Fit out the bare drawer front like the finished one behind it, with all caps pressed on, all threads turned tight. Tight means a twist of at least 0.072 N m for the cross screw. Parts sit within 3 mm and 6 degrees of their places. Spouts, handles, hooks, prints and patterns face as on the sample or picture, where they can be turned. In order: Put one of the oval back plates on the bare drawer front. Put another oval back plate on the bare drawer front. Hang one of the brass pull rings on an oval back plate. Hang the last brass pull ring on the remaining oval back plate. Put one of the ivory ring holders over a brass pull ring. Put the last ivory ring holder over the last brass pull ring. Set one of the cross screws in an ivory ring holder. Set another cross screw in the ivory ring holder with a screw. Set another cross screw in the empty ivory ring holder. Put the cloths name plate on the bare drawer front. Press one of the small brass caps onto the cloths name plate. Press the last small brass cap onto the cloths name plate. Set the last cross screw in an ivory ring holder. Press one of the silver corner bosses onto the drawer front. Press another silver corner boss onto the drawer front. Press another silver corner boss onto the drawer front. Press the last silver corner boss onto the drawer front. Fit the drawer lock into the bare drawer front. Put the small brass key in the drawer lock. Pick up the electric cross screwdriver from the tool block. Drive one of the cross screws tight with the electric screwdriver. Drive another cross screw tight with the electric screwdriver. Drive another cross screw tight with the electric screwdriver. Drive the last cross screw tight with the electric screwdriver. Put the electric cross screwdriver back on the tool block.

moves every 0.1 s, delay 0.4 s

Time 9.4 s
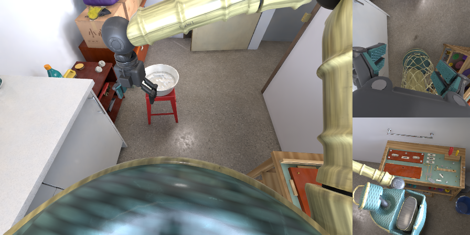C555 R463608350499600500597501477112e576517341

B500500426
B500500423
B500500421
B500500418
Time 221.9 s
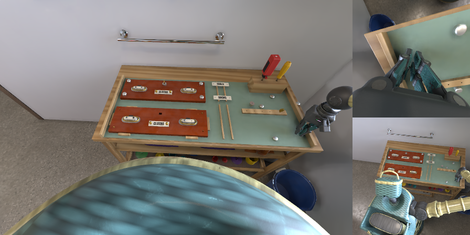C555 R651658343501600501417500555008e674529250

R439494507492509516500e496504525
R436499507492509518500
R436500506492509518500
R436500507491509517500
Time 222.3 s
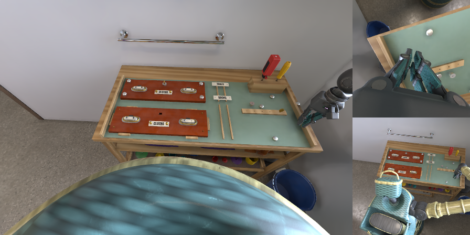C555 R640641345491600497420494560008e673524246

R436500508490509517500
R435500508490509517500
R436500507489509517500
R436500506489509517500
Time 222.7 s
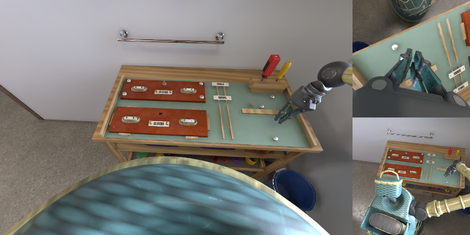C555 R614640348467594488431485571008e671525258

R436499507489508517500
R436499507488507516500
R436500508487507516500
R436500508487507516500
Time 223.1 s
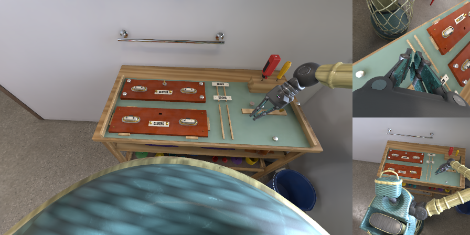C555 R586639351444581480445482581008e667530273

R436500507487506516500
R437500506486506516500
R440500506486505515500
R447502506488504513500
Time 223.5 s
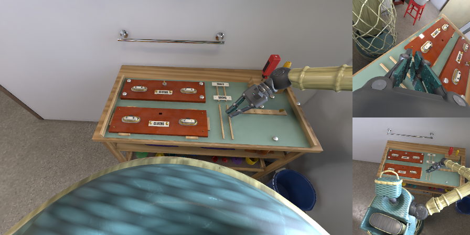C555 R559639354426561474457486589008e663540288

R461509505491503509500
R475517503494503506500
R487518501
R496515500499501502500
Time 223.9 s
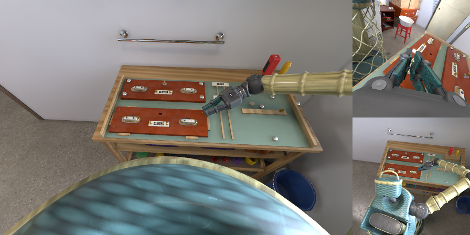C555 R532638357413538469465496594008e656554303

R499509500
R499505500
R499502500
hold
